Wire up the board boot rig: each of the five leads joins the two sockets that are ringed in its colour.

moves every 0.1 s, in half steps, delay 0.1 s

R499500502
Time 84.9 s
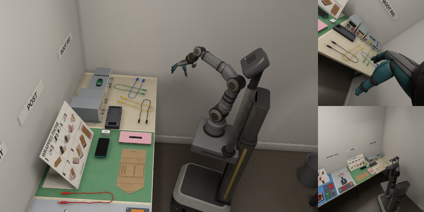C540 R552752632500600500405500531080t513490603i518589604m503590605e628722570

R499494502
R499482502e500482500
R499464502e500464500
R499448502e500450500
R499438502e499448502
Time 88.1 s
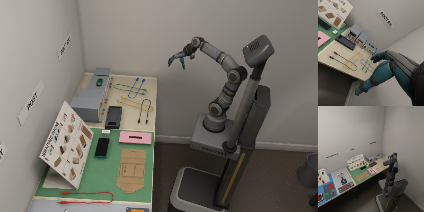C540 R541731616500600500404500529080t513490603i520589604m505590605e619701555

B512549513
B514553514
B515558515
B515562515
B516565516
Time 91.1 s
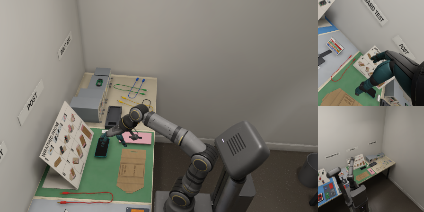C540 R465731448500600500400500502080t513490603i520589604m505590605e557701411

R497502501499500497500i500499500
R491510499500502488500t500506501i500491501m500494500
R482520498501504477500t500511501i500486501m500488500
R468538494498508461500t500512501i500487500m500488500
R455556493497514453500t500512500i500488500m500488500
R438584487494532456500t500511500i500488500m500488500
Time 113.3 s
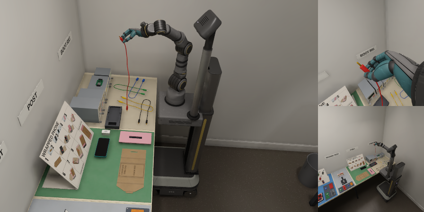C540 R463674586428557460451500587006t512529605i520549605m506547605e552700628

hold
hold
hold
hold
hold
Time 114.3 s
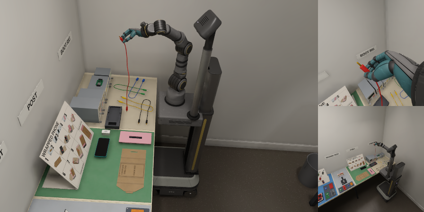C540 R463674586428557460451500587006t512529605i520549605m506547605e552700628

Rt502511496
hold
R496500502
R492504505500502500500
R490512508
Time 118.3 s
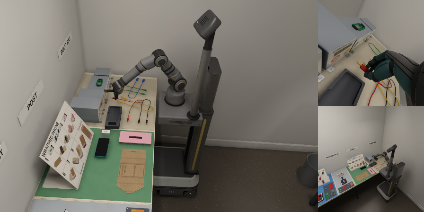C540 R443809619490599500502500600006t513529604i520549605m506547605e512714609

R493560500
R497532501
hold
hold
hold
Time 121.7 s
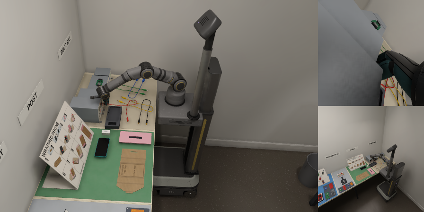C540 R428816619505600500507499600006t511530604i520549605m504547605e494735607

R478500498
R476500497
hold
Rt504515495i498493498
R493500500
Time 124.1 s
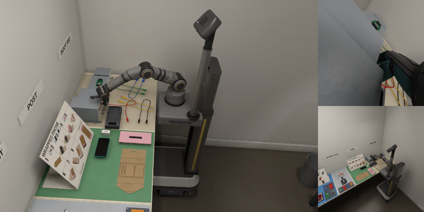C540 R427816619504600500506500600026t512520604i520559605m505558605e495734608

hold
R502496501
R506484502
R514468500501500503500
R528456501500500507500
R539450501501500513500
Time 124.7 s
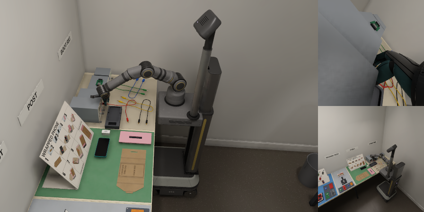C540 R429812618502600500506500600028t513519604i520560605m505559605e498729608

R542456501500500514500
R538464500501500513500
hold
R509490501
hold
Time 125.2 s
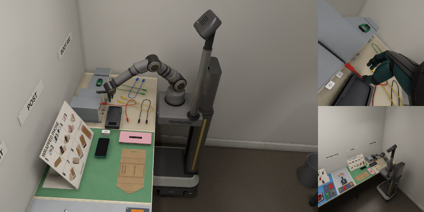C540 R436805618494600501506500600028t513519604i520560605m505559605e506720608

hold
hold
R517504518500506500500
R536506537498512499500
R561510560499518497500
R576516574498524496500
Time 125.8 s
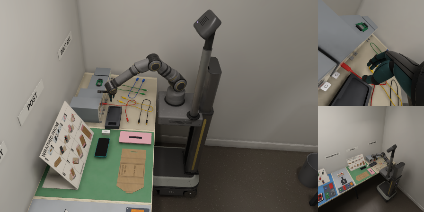C540 R440806622494600501511500599028t513519604i520560605m505559605e508717609

R578530575499534494500
R568542569498540492500
R547546549498538492500
R529542530499532494500
R515526514499520497500
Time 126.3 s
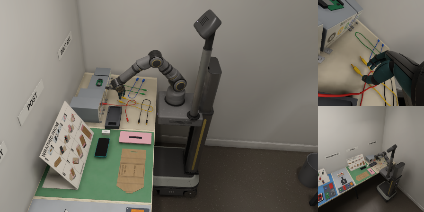C540 R454814636499600500536500593028t513519604i520560605m505559605e507717613

R506512506
hold
hold
hold
R493518503500498500500
R490536505498496499500
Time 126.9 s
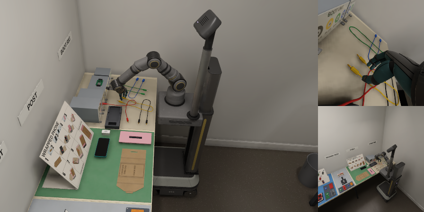C540 R455816637500600500541500591028t513519604i520560605m505559605e506718613

R486546508
R489546507
R492538505500498500500
R496530502
R499518502
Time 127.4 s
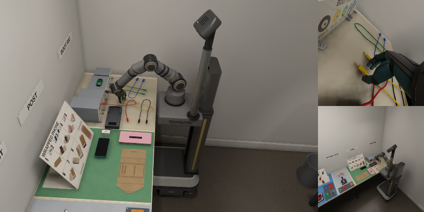C540 R453826638501600500539500592028t513519604i520560605m505559605e500724612

hold
hold
Rt500503500i500498500m500497500
Rt500505500i500495500m500495500
hold
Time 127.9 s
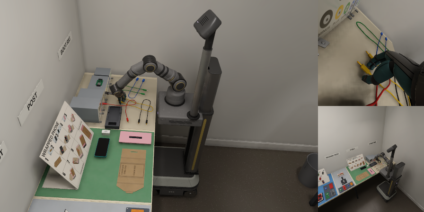C540 R453827638500600500539500592023t512520605i520557605m505556605e500724612

Rt500505500i500495500m500495500
R501504503t500505500i500495500m500495500
Rt500505500i500495500m500495500
Rt500506500i500495500m500495500
Rt500507500i500495500m500495500
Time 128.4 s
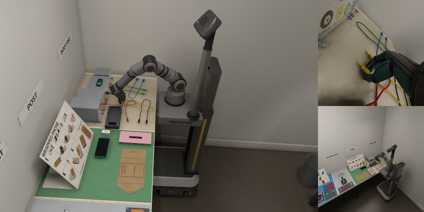C540 R453827638500600499539501592013t512524605i520550605m505549605e500724612

Rt501507500i500495500m500495500
Rt501508499i500495500m500495500
Rt501506498i499498499m500499499
Rt501511496i498497498m500497497
Rt501515495i498495498m500495497
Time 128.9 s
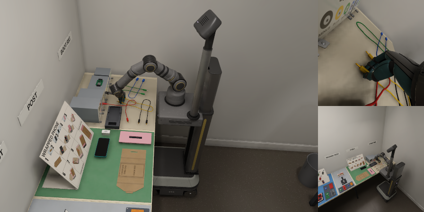C540 R453827638500600499539501592007t512527605i520547605m505546605e500724612

Rt502516495i499494498m500495497
Rt502514496
hold
hold
R495494497502492501500
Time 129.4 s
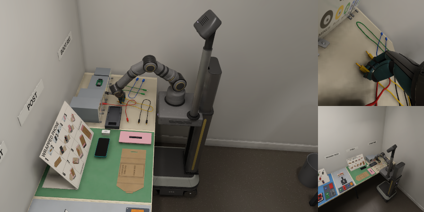C540 R453827638500600500539500592006t512528605i521547606m506546605e500724612

R486484491502482504500
R477470483502470508500
R471460479503464511500
R468456475503460514500
R469458478503460511500
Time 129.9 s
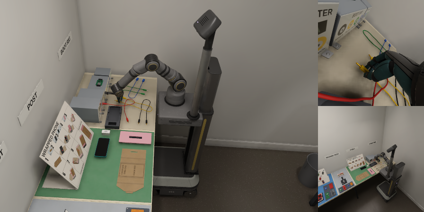C540 R447820634493600501516500599005t512528605i521547606m506546605e505720610

R474464481501468510500
R480472487500476507500
R488484493501486506500
hold
hold
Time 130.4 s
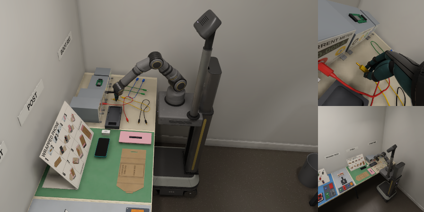C540 R444815631488599500501500600005t512528605i521547606m506546605e509716609

hold
R479500503499504490500i498493497e476518511
R457502504499508483500
R442504506498510477500
R445506505498508477500
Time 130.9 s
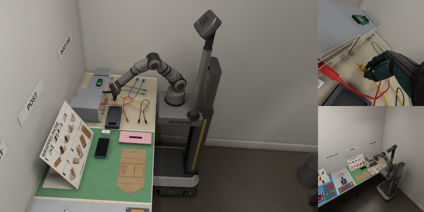C540 R438816632496600500505500600005t512528605i520547605m506546605e503721611

R457504504
R469502504500502493500
R476500501
R478500501
R486500500
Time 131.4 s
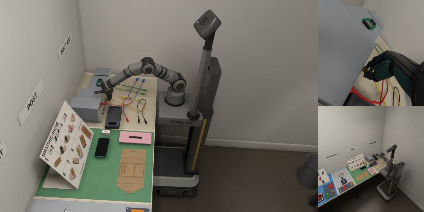C540 R431816632504600500507500600005t512529605i520547605m506546605e497729612

R492498502
R493498500499500502500
hold
hold
hold
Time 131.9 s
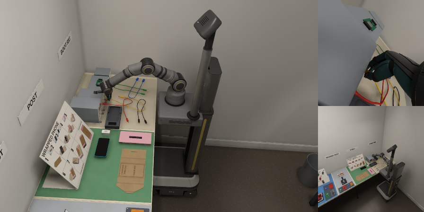C540 R431816632504600500508500600005t511529605i520547605m505546605e497729612

R509498501
R524498499500498504500
R546496498500494512500
R560494498502492520500t503511497m499496499
R563494497501490522500
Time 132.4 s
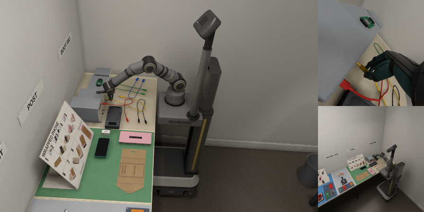C540 R438816632495600500504500600006t512528605i520547605m505546605e502722611

R553494498500492519500t503512496
R533496500500494512500t502513496m500495498
Rt501514495m500494497
hold
R499500502500502500500
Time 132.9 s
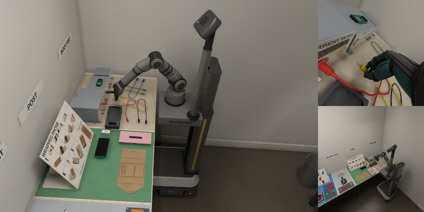C540 R444815631488599500500500600005t512529605i520547605m505546605e509716610

hold
hold
R485502502501502491500
R470502502499504483500
R457504504499506476500
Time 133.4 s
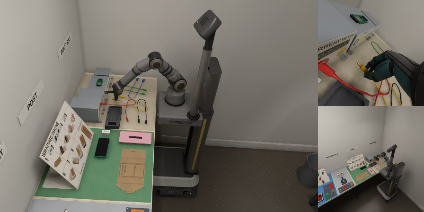C540 R441815632495600500503500600005t512529605i520547605m505545605e507718610

R455504504499506476500
R459504505499506478500
R465504504499504483500
R472502503
R476502501
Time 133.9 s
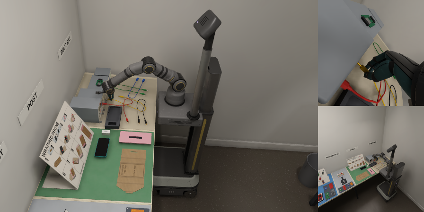C540 R433816632509600500506500600005t512529605i520547605m505545605e497728612

R480500502
R482500503
R487498501
hold
hold
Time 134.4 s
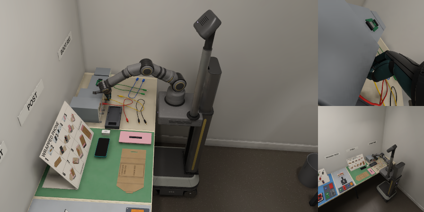C540 R430816632508600500506500600005t512529605i520548605m505545605e495731612

hold
R499500502
R496500502t502517494i498491497m499493497
R492500502t502518494
R488500500
R486498500m500492496
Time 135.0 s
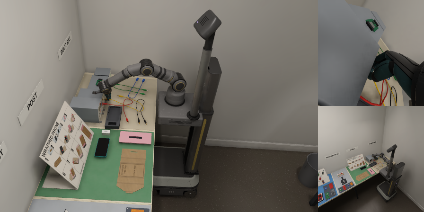C540 R429816632508600500506500600005t511529604i520548606m505546605e495732612

R484498499
R482498498
R482500498
R478500498
R478500498
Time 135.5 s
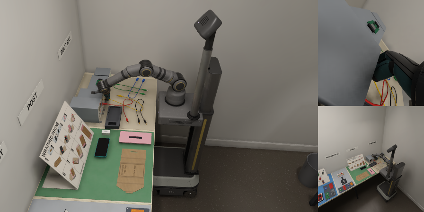C540 R428816632509600500507499600005t511529605i520548606m505546605e493734612

R474500496499500502500
R481502497
R481502497
R484502499
R493502500
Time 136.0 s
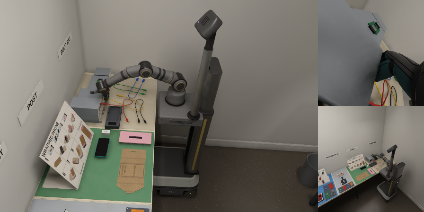C540 R427816632509600500507500600005t510530604i520548606m505546605e493735612

R499502502
R503502502
R505502503
hold
hold
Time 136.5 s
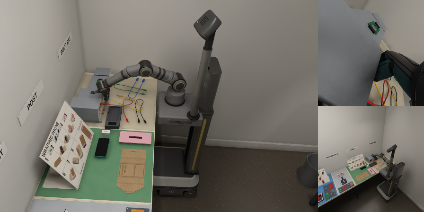C540 R427816632508600500507500600005t512529605i520548606m505545605e494733612

hold
Rt501513495i498493497m499495497
Rt500505499i499498499m500498499
Rt500499500i500501500m500501500
Rt500499500i500501500m500501500
Rt500499500i500502500m500502500
Rt500498500i500503500m500503500
Rt500495499i500506500m500507500
Rt501490499i500510500m500512500
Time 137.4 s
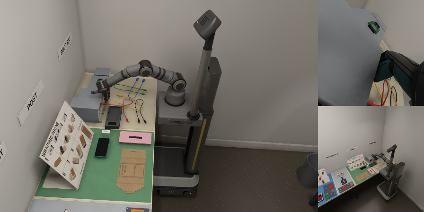C540 R427816632508600500507500600012t512526605i520551606m505549605e494733612

Rt501493499
Rt501497500i500504499
hold
hold
R502496501
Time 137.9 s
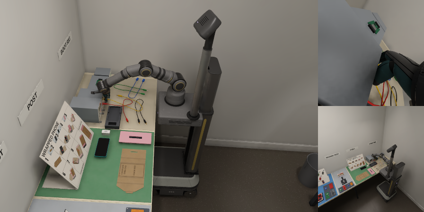C540 R427816632508600500507500600028t513519604i520559605m505560605e494733612

R506484502
R513468501501500503500
R528456501502500508500
R540450500500500514500
R542454501500500514500
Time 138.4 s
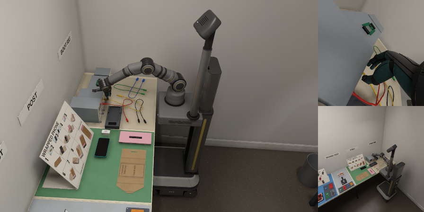C540 R431810632504600500507500600028t513519604i520559605m505560605e499725612

R535464501501500513500
R521480501
R509492501501500503500
hold
hold
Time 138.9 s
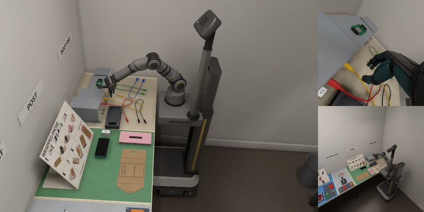C540 R436805632498600501507500600028t513519604i520559605m505560605e505719612

R521502516500506500500
R546504532500512500500
R578508552498518499500e533466523
R598514562498524499500e537464528
R605528566499534497500
R596540561499540497500
